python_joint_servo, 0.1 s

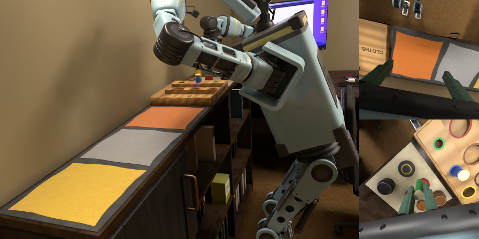R joints 124 66 -80 113 104 -108 74, 417 -341 115, 0 -1 -100, 41 91 -1, 19. L joints 141 41 -75 104 122 -115 73, 384 197 259, 0 0 -100, 0 100 0, 110. Torso joints 449. Base. Camera -106 1345 429, 38 -86 -33, -92 -37 -10
right.servo_j([2.167, 1.149, -1.400, 1.976, 1.808, -1.881, 1.296])
right.gripper.move(0.019)
left.servo_j([2.455, 0.717, -1.316, 1.813, 2.134, -2.015, 1.276])
left.gripper.move(0.110)
torso.move(0.449)
base.move(0.000, 0.000, 0.000)

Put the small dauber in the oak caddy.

right.servo_j([2.166, 1.099, -1.380, 2.065, 1.856, -1.864, 1.442])
right.gripper.move(0.017)
